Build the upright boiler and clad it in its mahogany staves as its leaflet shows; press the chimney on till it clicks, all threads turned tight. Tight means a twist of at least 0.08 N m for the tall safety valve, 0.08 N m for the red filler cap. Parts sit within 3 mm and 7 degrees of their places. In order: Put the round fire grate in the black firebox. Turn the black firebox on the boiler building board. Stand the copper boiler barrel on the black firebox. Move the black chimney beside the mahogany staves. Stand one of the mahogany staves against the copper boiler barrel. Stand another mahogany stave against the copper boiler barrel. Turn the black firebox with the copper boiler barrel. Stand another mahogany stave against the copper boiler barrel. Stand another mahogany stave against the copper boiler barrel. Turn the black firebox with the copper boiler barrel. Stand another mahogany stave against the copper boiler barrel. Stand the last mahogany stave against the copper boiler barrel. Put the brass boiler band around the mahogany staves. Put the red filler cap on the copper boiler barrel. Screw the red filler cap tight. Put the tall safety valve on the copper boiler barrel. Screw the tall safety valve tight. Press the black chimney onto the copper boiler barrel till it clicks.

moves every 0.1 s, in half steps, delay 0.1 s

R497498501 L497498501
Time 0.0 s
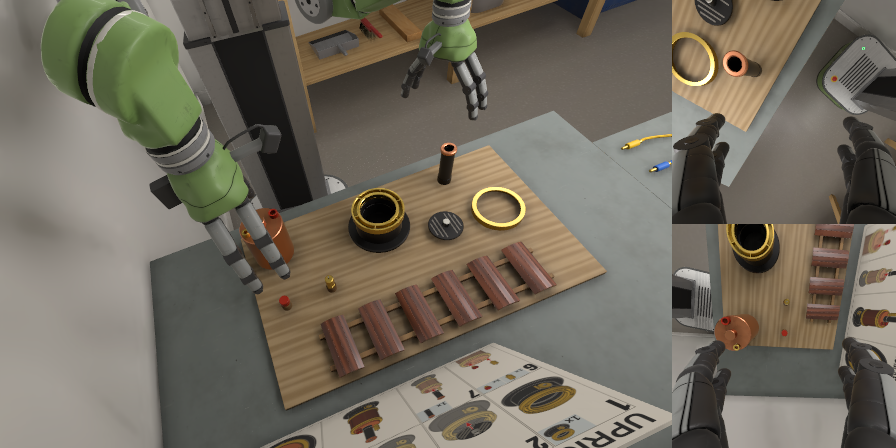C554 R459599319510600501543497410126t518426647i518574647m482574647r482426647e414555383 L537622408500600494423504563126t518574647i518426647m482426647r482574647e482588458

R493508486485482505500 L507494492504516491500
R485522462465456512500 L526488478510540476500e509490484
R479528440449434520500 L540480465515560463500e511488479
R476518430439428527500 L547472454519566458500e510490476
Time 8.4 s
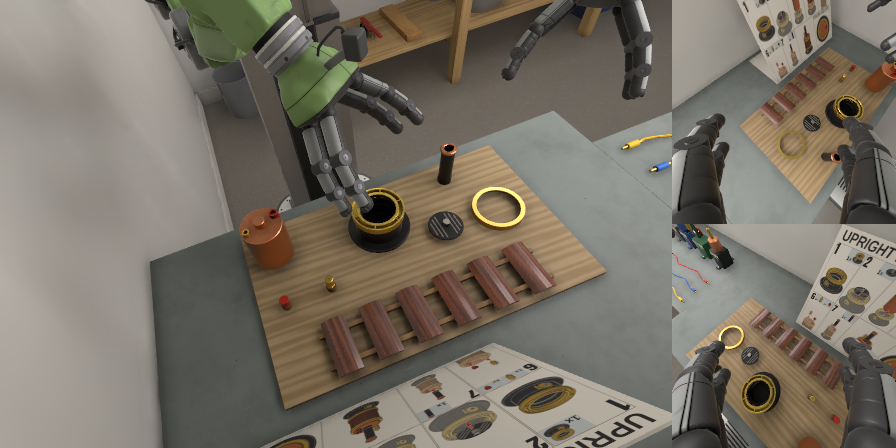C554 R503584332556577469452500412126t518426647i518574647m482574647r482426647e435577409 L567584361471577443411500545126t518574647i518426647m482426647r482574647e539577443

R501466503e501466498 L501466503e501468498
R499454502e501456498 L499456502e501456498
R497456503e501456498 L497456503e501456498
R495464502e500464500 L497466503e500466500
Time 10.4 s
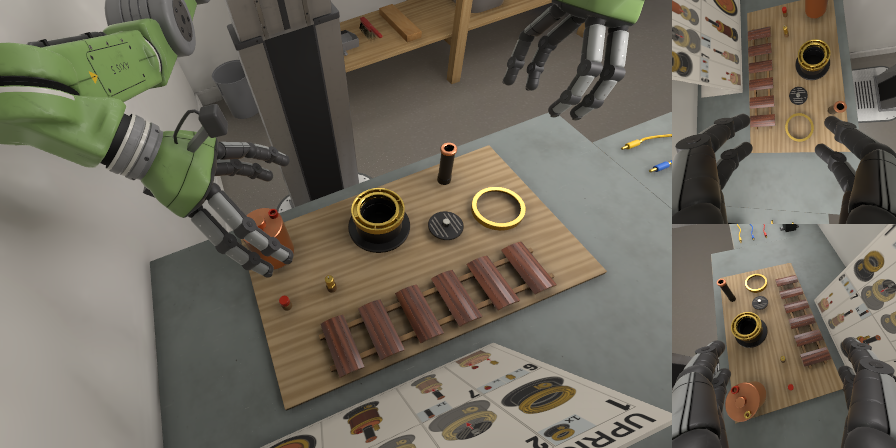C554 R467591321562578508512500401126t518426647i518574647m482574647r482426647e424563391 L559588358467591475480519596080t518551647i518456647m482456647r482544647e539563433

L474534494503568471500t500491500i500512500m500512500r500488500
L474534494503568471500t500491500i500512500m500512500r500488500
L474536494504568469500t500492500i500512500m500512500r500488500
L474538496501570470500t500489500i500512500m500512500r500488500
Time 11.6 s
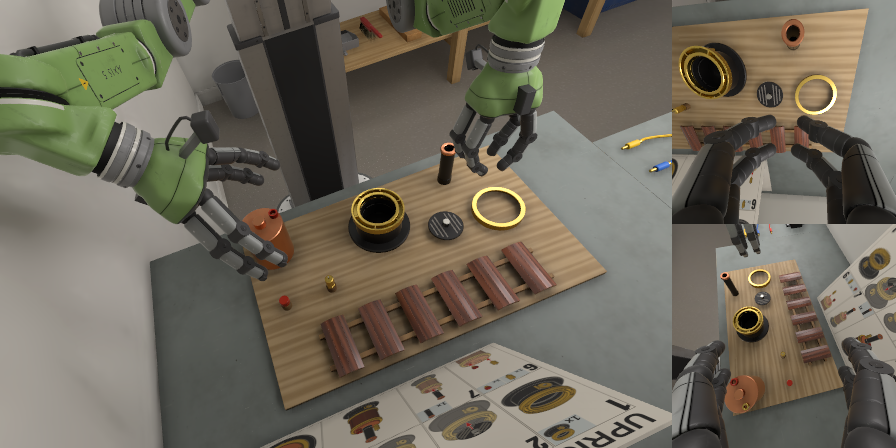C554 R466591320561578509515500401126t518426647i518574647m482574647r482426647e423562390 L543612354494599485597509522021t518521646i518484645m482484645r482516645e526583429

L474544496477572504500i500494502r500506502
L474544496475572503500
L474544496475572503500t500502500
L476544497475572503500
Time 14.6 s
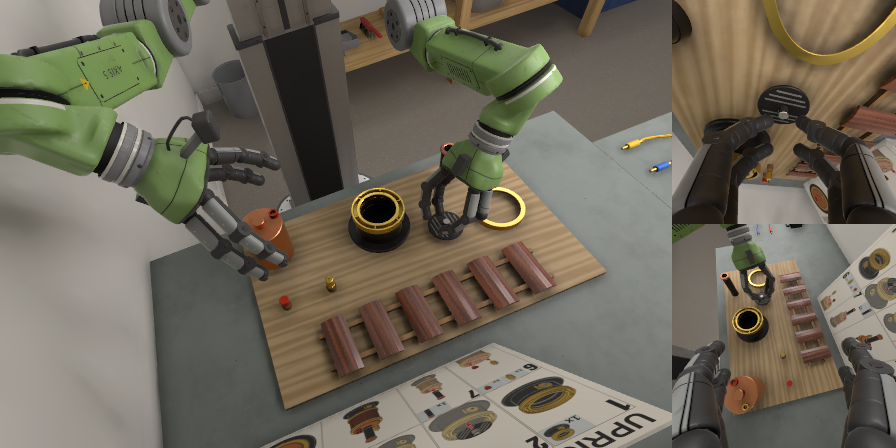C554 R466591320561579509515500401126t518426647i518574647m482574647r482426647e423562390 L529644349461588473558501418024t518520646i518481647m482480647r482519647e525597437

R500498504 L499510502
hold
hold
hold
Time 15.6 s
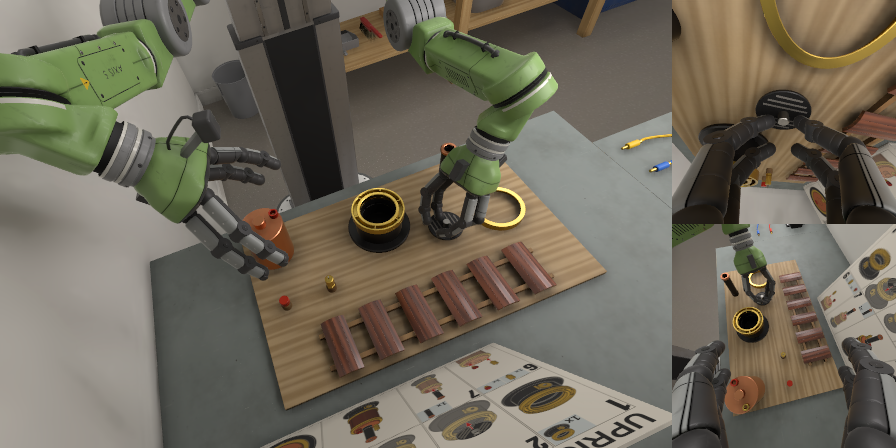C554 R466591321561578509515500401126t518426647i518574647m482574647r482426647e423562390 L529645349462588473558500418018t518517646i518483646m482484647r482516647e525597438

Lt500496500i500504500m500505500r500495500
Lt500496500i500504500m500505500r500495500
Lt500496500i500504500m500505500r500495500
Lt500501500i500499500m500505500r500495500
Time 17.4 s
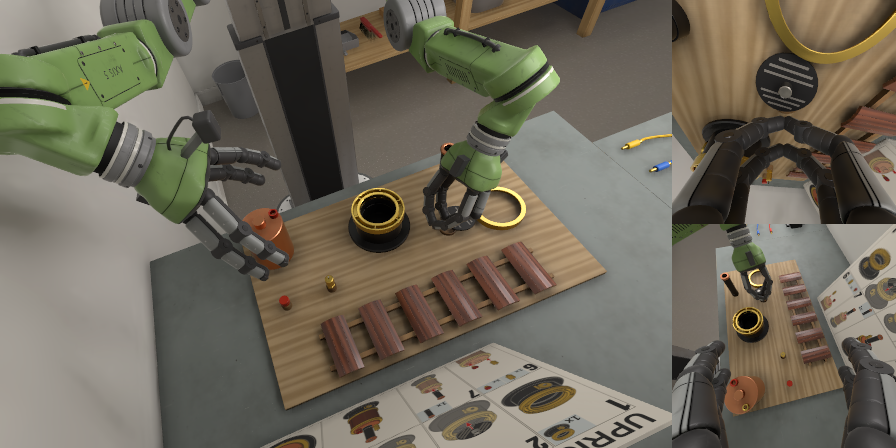C554 R466591321561579509515500401126t518426647i518574647m482574647r482426647e423562390 L529640349462588473558500418000t518504643i518495643m482495645r482504645e525597437

L467432506499500504500
L456448508499500504500t500502503i500498503m500501501r500500501
L470476505
Lt500501503i500499503m500501501
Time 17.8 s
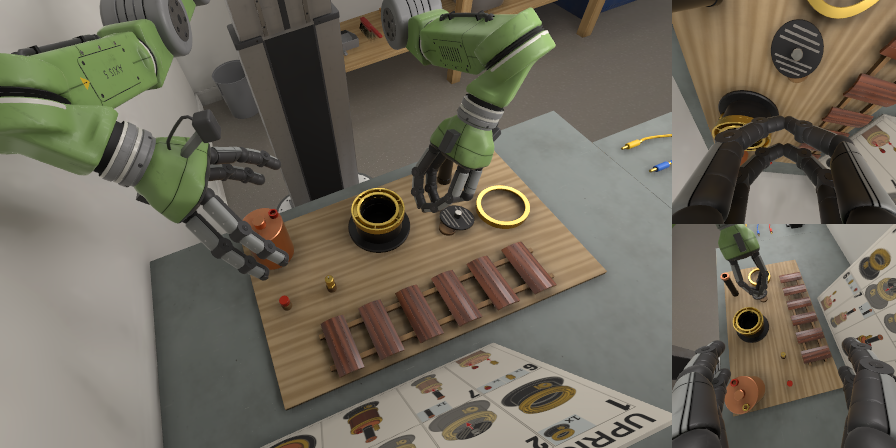C554 R466591321561578509515500401126t518426647i518574647m482574647r482426647e423562390 L523630350461588472558500419000t518507646i518493645m482493647r482506647e523597438

Lt500497501i500502501r500498500
Lt500497498i500504498m500506497r500494497
L503500503t500494497i500509496m500511495r500489495
L508500507497500501500t500500498i500502497m500503497r500496497
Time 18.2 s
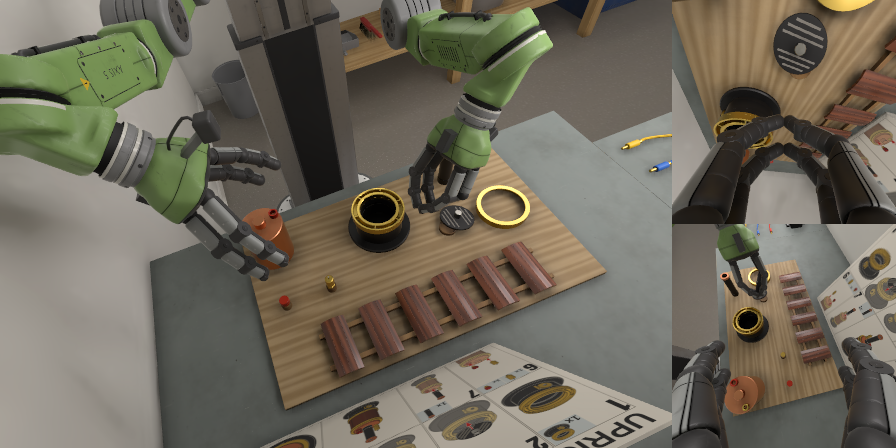C554 R466591320561579509515500401126t518426647i518574647m482574647r482426647e423562390 L523630350460587472558500419000t518506647i518493646m482494647r482506647e523596438

L519502512494500504500t500509500i500492500m500492499r500508499
L538508518491500507500t500514500i500487501m500486500r500514500
L553512524490500509500
L560514527489500511500i500492501
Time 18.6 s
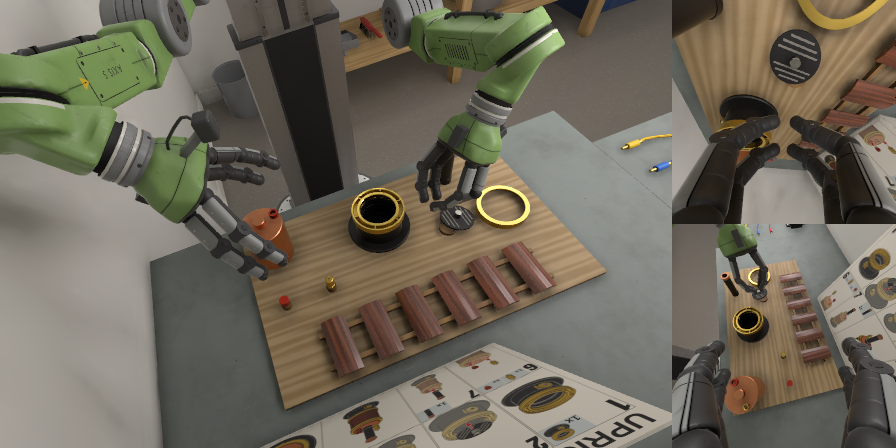C554 R466591321561578509515500401126t518426647i518574647m482574647r482426647e423562390 L528631352457585468558499419015t518516646i518485646m482485646r482514646e525597440

L555514524487500510500
L540510518491500507500
L523506513494500504500
L510500506
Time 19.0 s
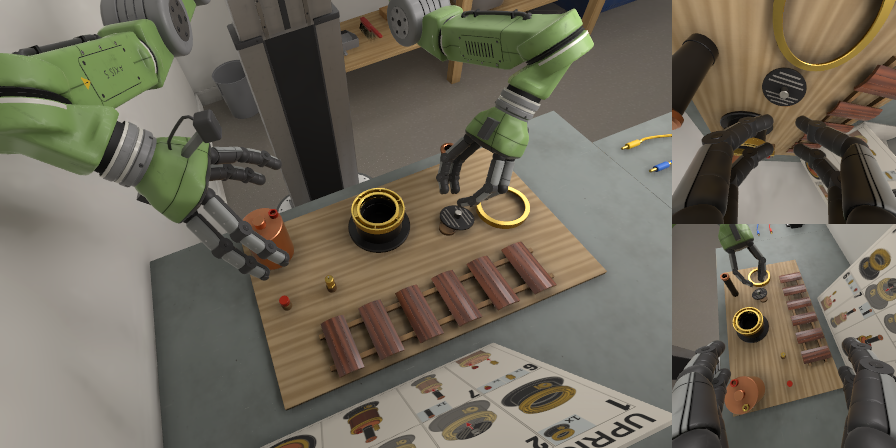C554 R466591321561579509515500401126t518426647i518574647m482574647r482426647e423562390 L538634356452579463558497419024t518520646i518480647m482480647r482520647e528598444

hold
hold
hold
L497508501
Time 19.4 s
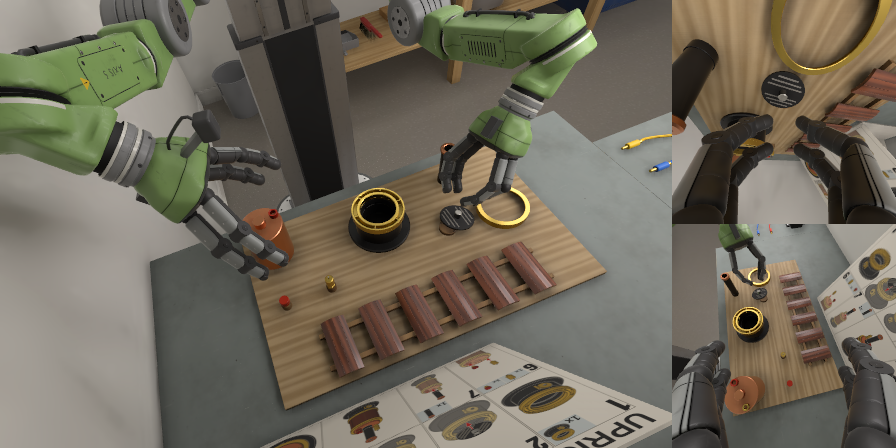C554 R466591321561578509515500401126t518426647i518574647m482574647r482426647e423562390 L539634356452579462558496419024t518520646i518480647m482480647r482520647e528599444

L496520500
L492536499499500497500
L491542496497500497500
L490540498
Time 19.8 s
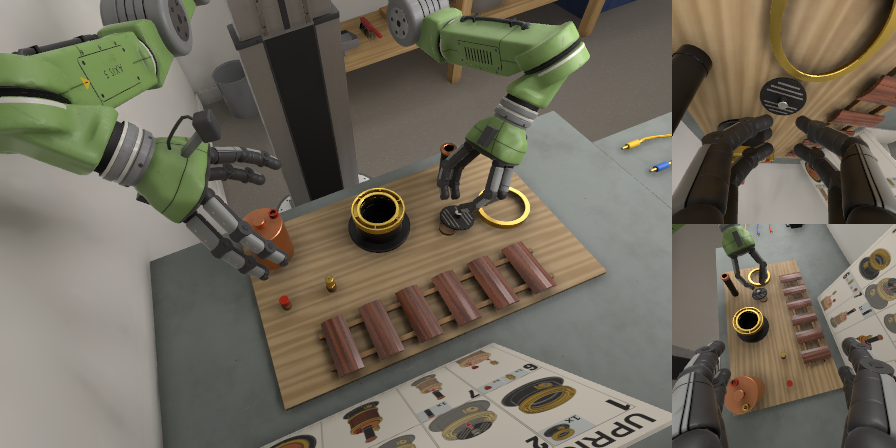C554 R466591321561579509515500401126t518426647i518574647m482574647r482426647e423562390 L538639356452579462558496419024t518520646i518480647m482480647r482520647e528599445

L493530497
L496518500
L498508499
hold
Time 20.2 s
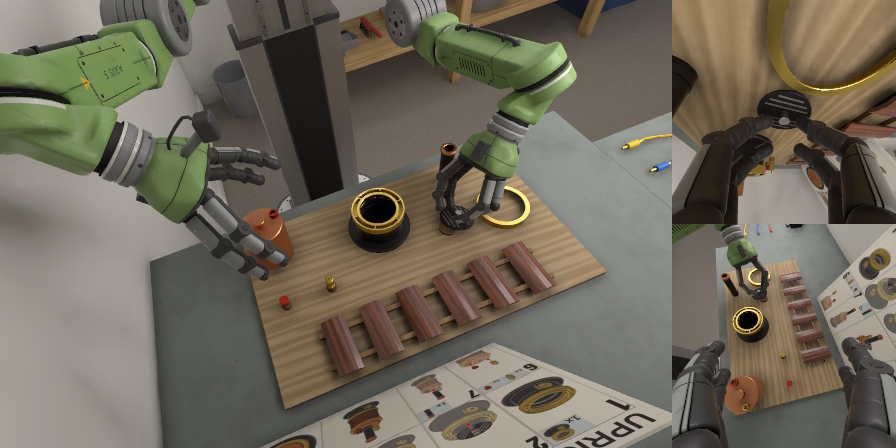C554 R466591321561579509515500401126t518426647i518574647m482574647r482426647e423562390 L536645355453579461558495419024t518520646i518480647m482480647r482520647e527600446

hold
hold
Li500501500m500501500r500499500
Lt500496500i500505500m500505500r500495500
hold
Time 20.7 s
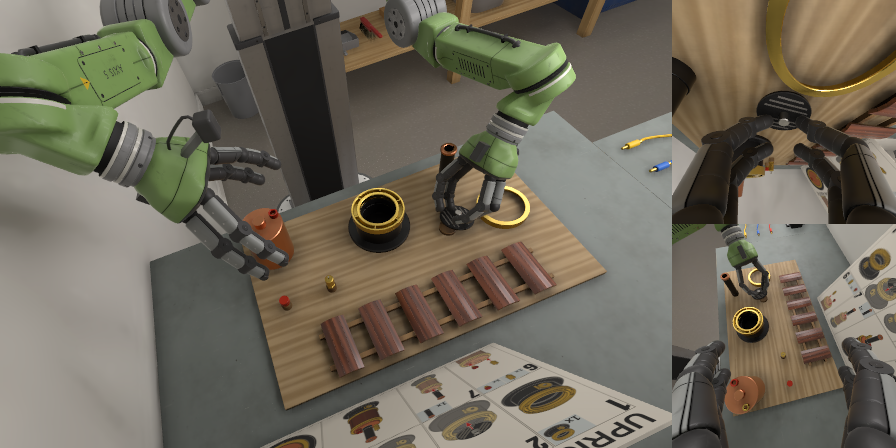C554 R466591321561579509515500401126t518426647i518574647m482574647r482426647e423562390 L536645355453579461558495419022t518519646i518481647m482481647r482519647e527600446

Lt500496500i500505500m500505500r500495500
Lt500496500i500505500m500505500r500495500
Lt500496500i500505500m500505500r500495500
Lt500496500i500506500m500505500r500495500
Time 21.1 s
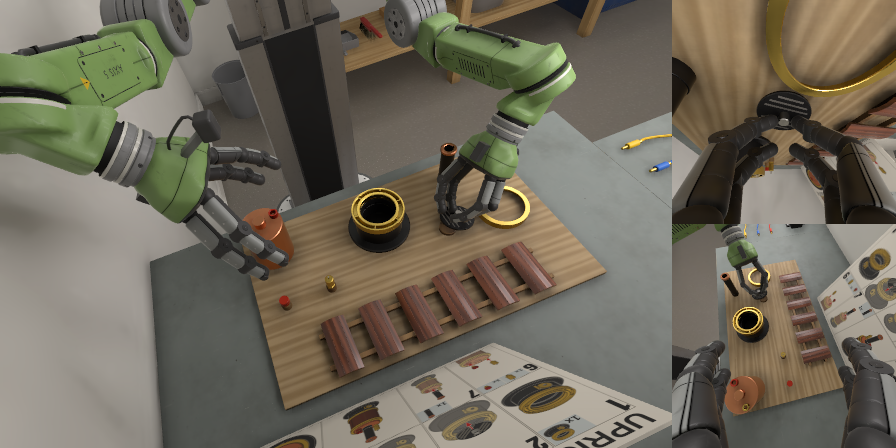C554 R466591321561579509515500401126t518426647i518574647m482574647r482426647e423562390 L536645355453579461558495419012t518514646i518486647m482487647r482513647e527600446

Lt500498501i500501500m500505500r500495500
Lt500501500m500505500r500495500
Lm500505500r500495500
L499500502t500496498i500506497m500503498r500496498
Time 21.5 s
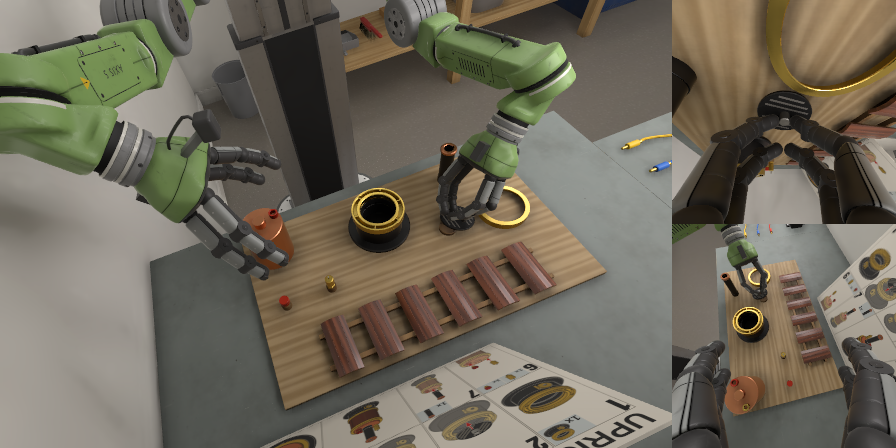C554 R466591321561579509515500401126t518426647i518574647m482574647r482426647e423562390 L536645355453579461558495419012t518514647i518487647m482493647r482507647e527600446

Lt500484493i500523489m500518489r500481489
Lt500474487i500536479m500532478r500468478
Lt500470482i500541472m500537472r500464472
Lm500536474
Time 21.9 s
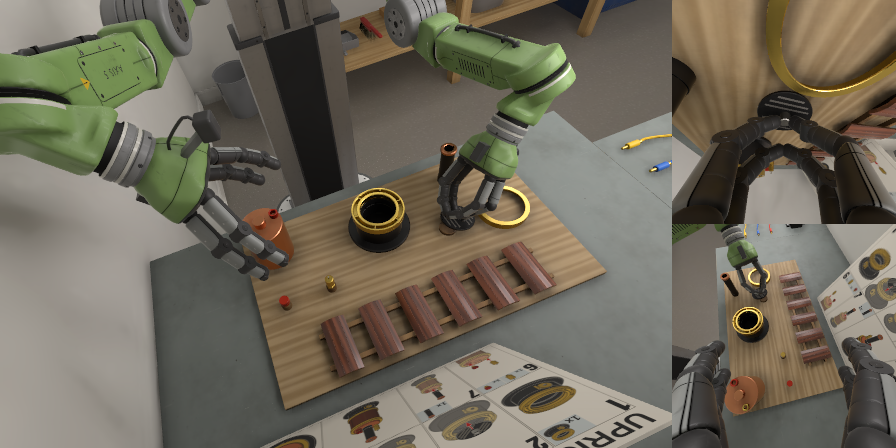C554 R466591321561579509515500401126t518426647i518574647m482574647r482426647e423562390 L536645355453579461558495419006t518511646i518489646m482495645r482505645e527600446

Lt500471483i500540473r500465474
hold
hold
L501492503
L499484502
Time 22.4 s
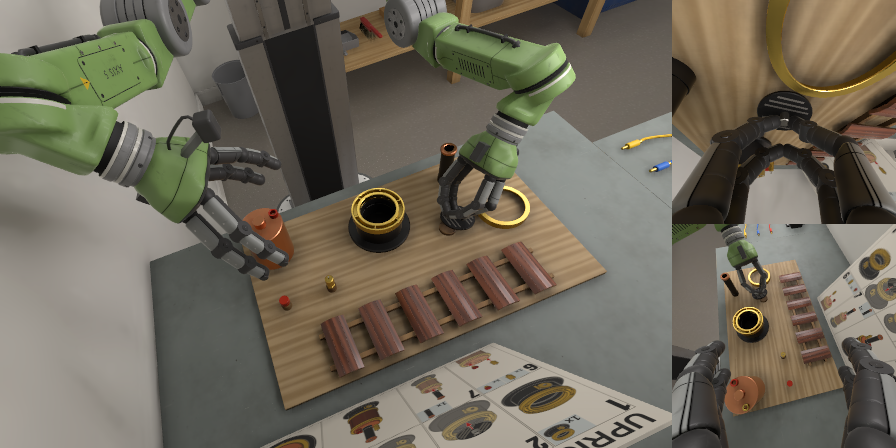C554 R466591321561579509515500401126t518426647i518574647m482574647r482426647e423562390 L536645355453579461558495419006t518511646i518489646m482495645r482504645e527600446

L499464502
L493444501
L476432501
L452432500503500499500
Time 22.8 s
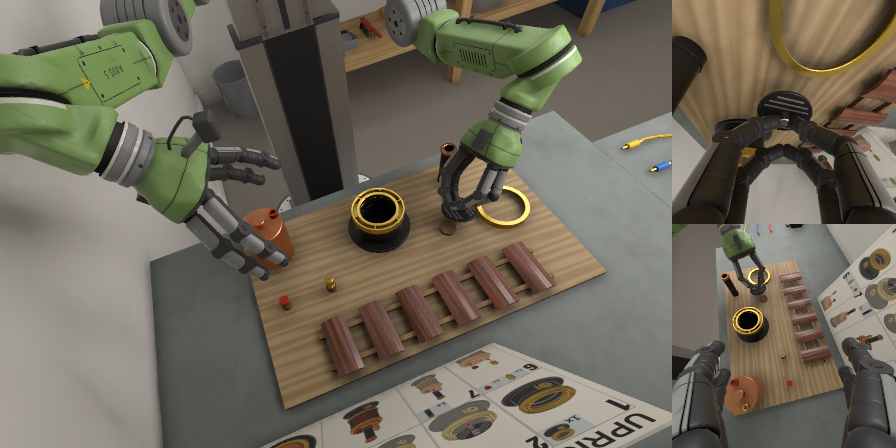C554 R466591321561579509515500401126t518426647i518574647m482574647r482426647e423562390 L536637355453579461558494419006t518511646i518489646m482495645r482504645e527599445

L421448498505502498500
L394466496507502499500
L379484494508502501500
L379494494506500500500
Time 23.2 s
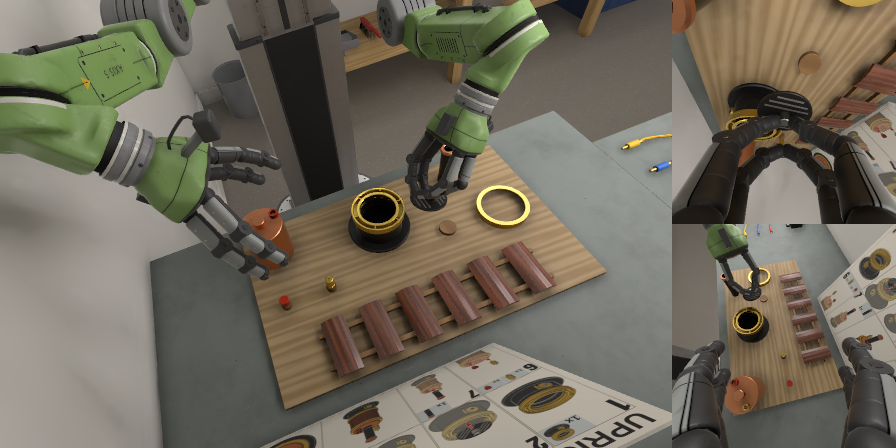C554 R466591321561579509515500401126t518426647i518574647m482574647r482426647e423562390 L515627354454582465558497418006t518511646i518489646m482495645r482504645e520599446

L402502497504500500500
L429508499504500500500
L461510501
L484510502
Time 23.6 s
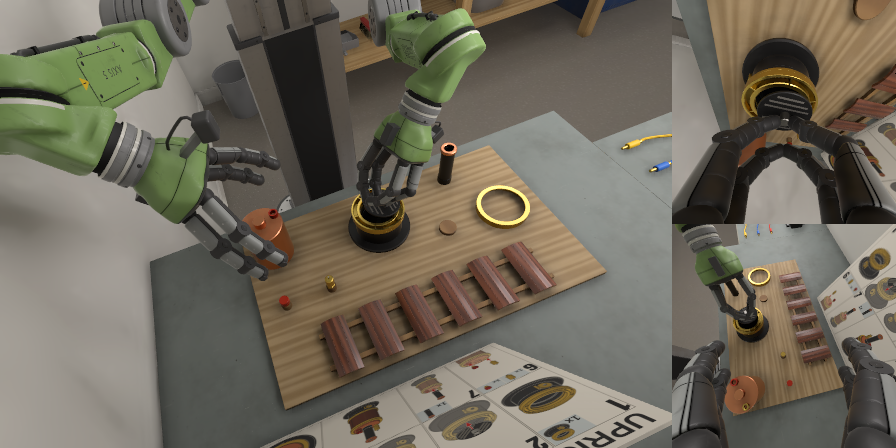C554 R466591321561578509515500401126t518426647i518574647m482574647r482426647e423562390 L499629353455583468558499418006t518511646i518489646m482495645r482504645e516600447

L497504503
hold
hold
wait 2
L501502503
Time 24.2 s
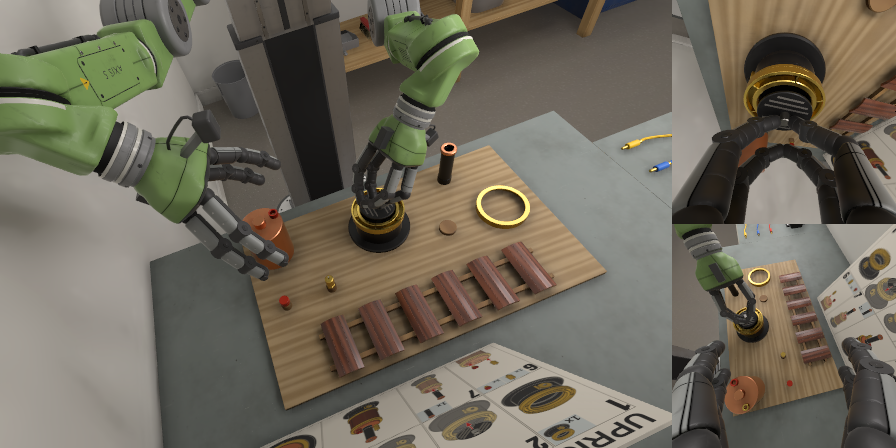C554 R466591321561578509515500401126t518426647i518574647m482574647r482426647e423562390 L499630353455583467558500418006t518511646i518489646m482495645r482504645e516600447

L501506503
L501508503
L501506503
L501504503
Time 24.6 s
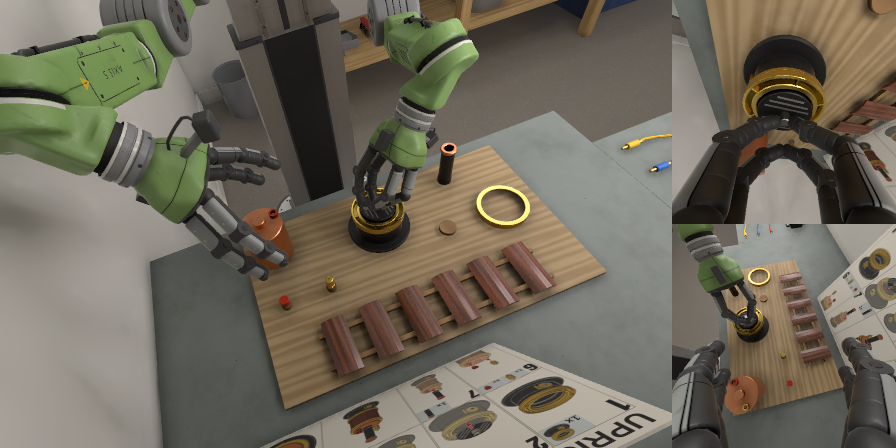C554 R466591321561578509515500401126t518426647i518574647m482574647r482426647e423562390 L499631353455583468558500418006t518511646i518489646m482495645r482504645e516600447

L500504504501500498500
L499504502505500493500
L497504501509500489500
L496504499509500489500
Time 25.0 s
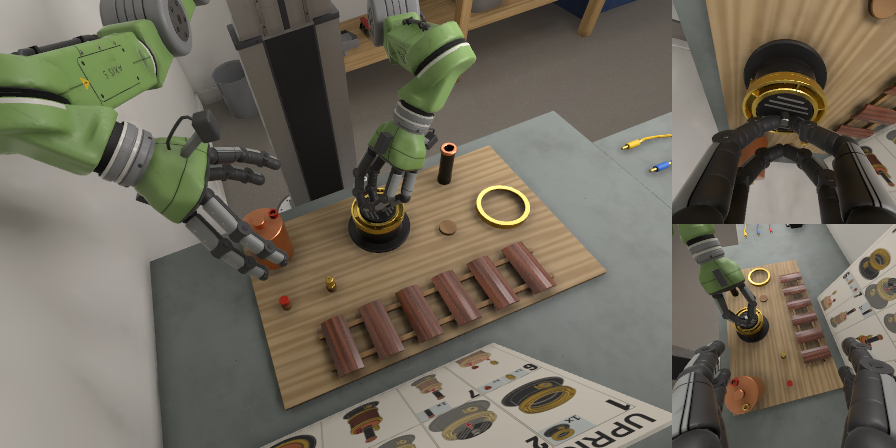C554 R466591321561579509515500401126t518426647i518574647m482574647r482426647e423562390 L499633353458586470558500418006t518511646i518489646m482495645r482504645e516600446

L496504499507500492500
L498506499504500495500
L501510503
L501514503
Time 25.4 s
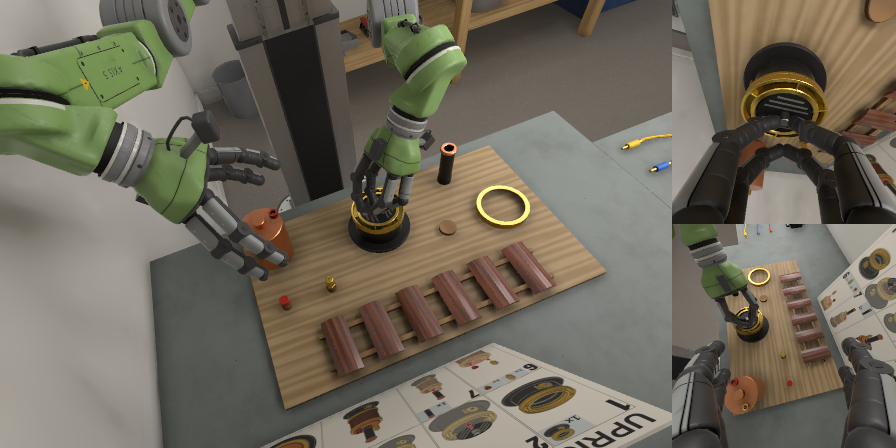C554 R466591320561578509515500401126t518426647i518574647m482574647r482426647e423562390 L498634353462588473558500418006t518511646i518489646m482495645r482504645e515599444

L501512503
L501510503
L501508503
L499506502
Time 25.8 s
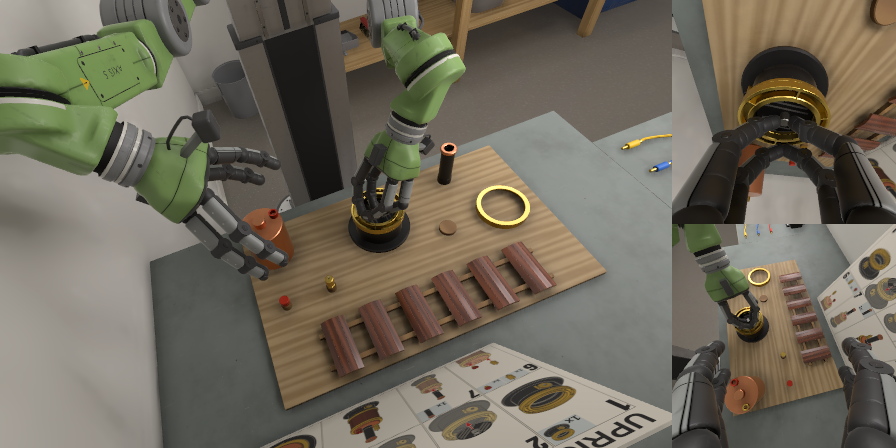C554 R466591321561578509515500401126t518426647i518574647m482574647r482426647e423562390 L498637353462588473558500418006t518511646i518489646m482495645r482504645e515599445

hold
hold
L499500504t501478488i500532482m500528482r500472482
Lt500492497i500512495m500510495r500490495
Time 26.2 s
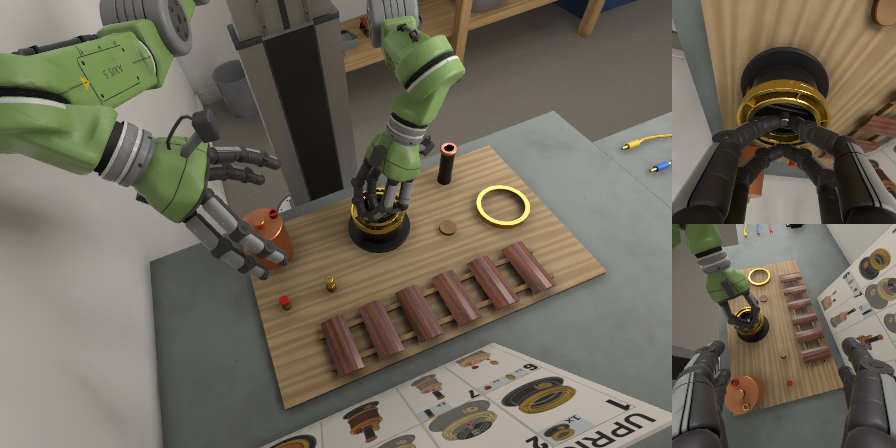C554 R466591321561578509515500401126t518426647i518574647m482574647r482426647e423562390 L498637353462589474558501418006t518511646i518489646m482495645r482504645e515599444

L499498504t500501500i500499500m500499500r500501500
L500496504i500499500
Lt500501500i500498500m500499500r500501500
Lt500501499i500498499m500499499r500501499
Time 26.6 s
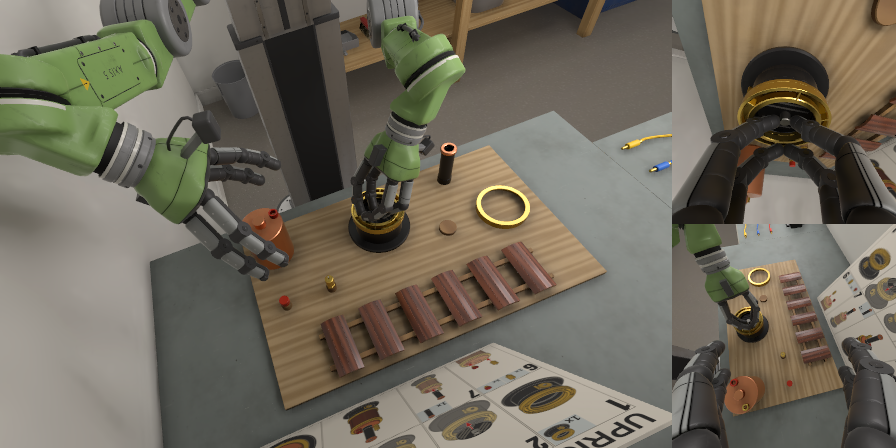C554 R466591320561579509515500401126t518426647i518574647m482574647r482426647e423562390 L498637353462588474558501418010t518514646i518487647m482493645r482507645e515599444

Lt500503499i500497499m500497499r500502499
Li500496500m500498500r500502500
Rt500503500i500497500m500497500r500503500 Lt500501500i500495500m500498500r500502500
Rt500508500i500492500m500492500r500508500 L499494502t500506501i500489501m500489502r500512502
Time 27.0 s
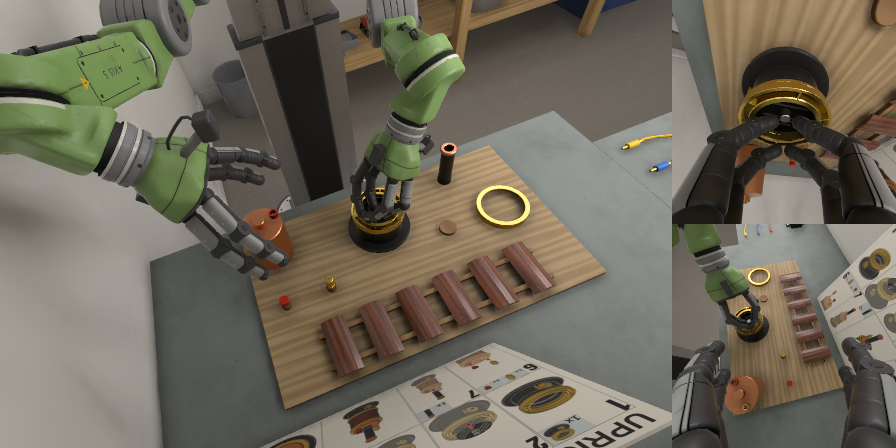C554 R466591321561578509515500401126t518426647i518574647m482574647r482426647e423562390 L498637353462588473558500418015t518516646i518486646m482491645r482509645e515599445

Rt500512500i500488500m500488500r500512500 L501488503t500512501i500482501m500483502r500518502
Rt500508501i500497501m500497501r500503501 L506472507t500517501i500475500m500478501r500522501
R500498504t500511502i500482503m500482503r500518503 L513458512500496500500t500519500i500470498m500478500r500522500
R505504509499502502500t500498499i500497499m500497499r500503499 L523446513504484500500t500520500i500466497m500479500r500521500
